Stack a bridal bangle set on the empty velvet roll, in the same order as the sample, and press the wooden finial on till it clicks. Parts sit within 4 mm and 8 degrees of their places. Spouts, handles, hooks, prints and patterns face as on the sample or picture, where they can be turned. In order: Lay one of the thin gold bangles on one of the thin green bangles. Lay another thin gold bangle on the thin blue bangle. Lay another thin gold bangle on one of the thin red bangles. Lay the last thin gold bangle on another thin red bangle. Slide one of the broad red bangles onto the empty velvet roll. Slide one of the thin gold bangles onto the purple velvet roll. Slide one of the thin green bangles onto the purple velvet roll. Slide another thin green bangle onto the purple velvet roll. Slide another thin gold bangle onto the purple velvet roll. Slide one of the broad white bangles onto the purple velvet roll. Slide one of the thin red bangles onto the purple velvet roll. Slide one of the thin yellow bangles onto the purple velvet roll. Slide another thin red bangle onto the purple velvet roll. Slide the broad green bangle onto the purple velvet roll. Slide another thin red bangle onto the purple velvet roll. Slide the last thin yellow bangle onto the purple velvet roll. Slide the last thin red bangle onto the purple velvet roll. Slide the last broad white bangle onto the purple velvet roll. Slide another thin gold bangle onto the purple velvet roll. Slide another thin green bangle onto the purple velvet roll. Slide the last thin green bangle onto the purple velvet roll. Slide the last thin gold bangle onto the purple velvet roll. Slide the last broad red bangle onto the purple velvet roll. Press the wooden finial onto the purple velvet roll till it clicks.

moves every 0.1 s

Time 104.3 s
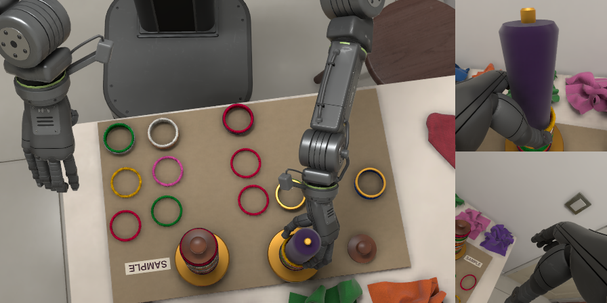C576 R452725308500600500501500400081t513490603i518589604m503590605r489590602l476588586e389677375 L538815284453578458440506580056t513494605i520429605m506423606r491465549l482466545e562778395

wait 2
Lt499497500m500503500
L499499500t499500500m499500500
L499498500t500501500i500499500m500499500
L500498501t500502500i500498500m500498500
L500497501t500502500i500497500m500498500
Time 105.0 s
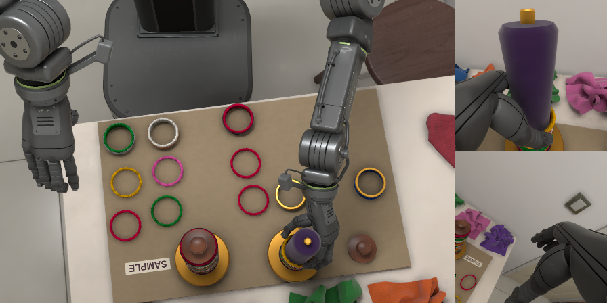C576 R452725308500600500501500400081t513490603i518589604m503590605r489590602l476588586e389677375 L538815284453578459440506580059t513496605i520427605m506421605r491465549l482466545e562778395

L501496502t500503500i500496500m500497500
L502495503t500509500i500490500m500492500r500500502l500500501
L505495506t500511499i500488500m500490500r500502503
L513496513m500493500l501502503
L520496520i500496499m499499499r500501503l501502503
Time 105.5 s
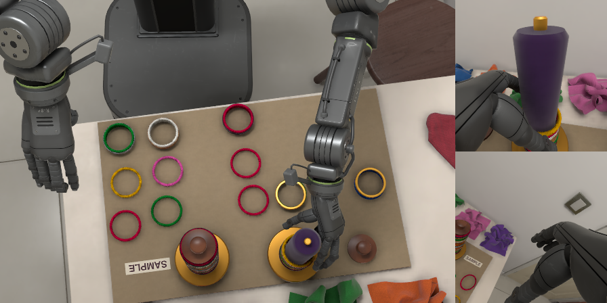C576 R452725308500600500501500400081t513490603i518589604m503590605r489590602l476588586e389677375 L541813287453578458440506580081t513507604i520414605m506411606r491467552l482467547e564777397

L523496526500501500500t499502500i500499500m499501500l500501503
L521496529500503500500r500500502
L510496536500509500500e532484527
L499496542500515500500r500500501l501500501
L489499543500519500500r500499501
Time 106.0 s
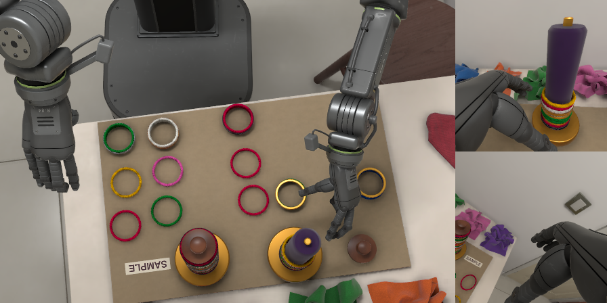C576 R452725308500600500501500400081t513490603i518589604m503590605r489590602l476588586e389678375 L547812302449578464450507586081t512508604i520413605m505412606r491467555l482467549e577772409

L482504538501521501500
L478509530501523501500
L476513522501523501500
L477515515500523500500
L478517509500522500500
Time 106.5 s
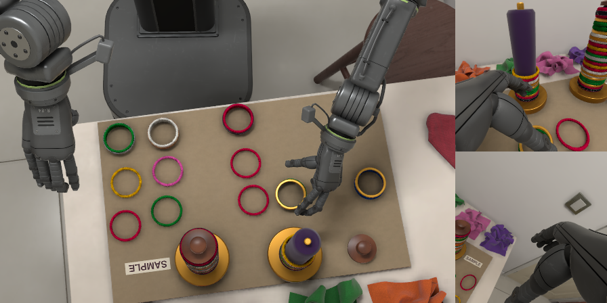C576 R452725308500600500501500400081t513490603i518589604m503590605r489590602l476588586e389678375 L537817314439578485483506598081t512508604i520413605m505412606r491466555l482467550e585762411

L478517504500521500500
L478516500500521500500
L476515497500522500500
L476515495499523500500
L475517493499523500500
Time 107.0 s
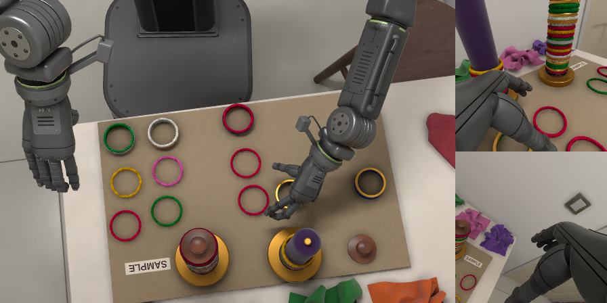C576 R452725308500600500501500400081t513490603i518589604m503590605r489590602l476588586e389678375 L527825314437578506516506599081t512508604i520413605m505412606r491466555l482467550e579767403

L475519492499522500500
L477521493500518500500
L480522496500515500500
L487515498
L493507500
